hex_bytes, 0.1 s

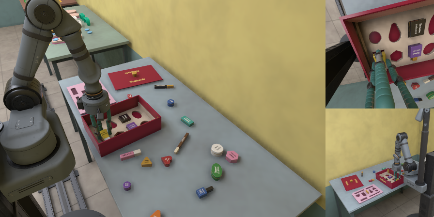R -259 703 706, 0 100 0, 43 0 90, 39. Base. Camera 755, 0 63 78, 100 0 0

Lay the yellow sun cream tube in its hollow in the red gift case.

7FE7FB80D800800800BDC800800800
